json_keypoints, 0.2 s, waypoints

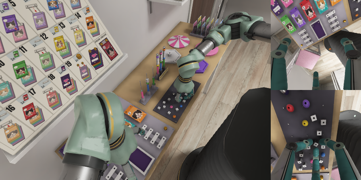R 428 -154 19, 0 0 -100, -84 55 0, 21, tips 0 -18 146, 16 10 147, -16 9 146. L 421 270 257, 0 0 -100, 0 -100 0, 142, tips 0 82 147, 71 -41 147, -71 -41 147. Camera 282 303 699, 45 -42 -79, -79 -59 -14
{"right": {"points": [428.0, -154.2, 139.4, 445.3, -165.5, 19.4, 410.7, -142.8, 19.4], "thumb": [0.0, -18.4, 146.4], "index": [16.2, 9.8, 147.2], "middle": [-16.2, 9.5, 146.2]}, "left": {"points": [420.7, 269.7, 377.0, 420.5, 188.6, 257.0, 420.5, 350.7, 257.0], "thumb": [0.0, 82.0, 146.6], "index": [71.1, -41.0, 146.5], "middle": [-71.1, -41.0, 146.5]}}

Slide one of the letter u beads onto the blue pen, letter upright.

{"right": {"points": [427.7, -153.6, 134.1, 445.3, -165.3, 14.2, 410.8, -142.9, 14.0], "thumb": [0.0, -16.9, 146.3], "index": [16.3, 9.8, 147.1], "middle": [-16.4, 9.8, 147.2]}, "left": {"points": [420.8, 269.8, 376.9, 420.5, 188.8, 256.9, 420.7, 350.9, 256.9]}}
